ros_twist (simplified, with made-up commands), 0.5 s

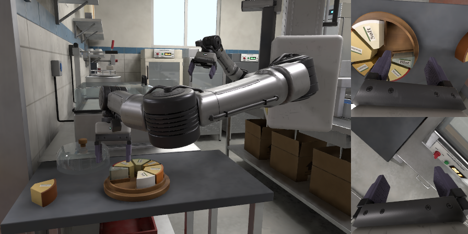R 375 -273 1206, 20 54 -82, 98 -17 12, 94. L 516 325 979, -8 21 -97, 93 36 0, 72. Base. Camera 150 990 1249, 26 -95 -20, -96 -27 1

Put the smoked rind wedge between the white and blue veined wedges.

right_twist: {linear: {x: 0.000, y: 0.000, z: 0.000}, angular: {x: 0.00, y: 0.00, z: 0.00}}
right_gripper: {position: 0.094}
left_twist: {linear: {x: 0.199, y: 0.137, z: 0.007}, angular: {x: 0.45, y: 0.17, z: -0.04}}
left_gripper: {position: 0.072}
cmd_vel: {linear: {x: 0.000, y: 0.000}, angular: {z: 0.000}}
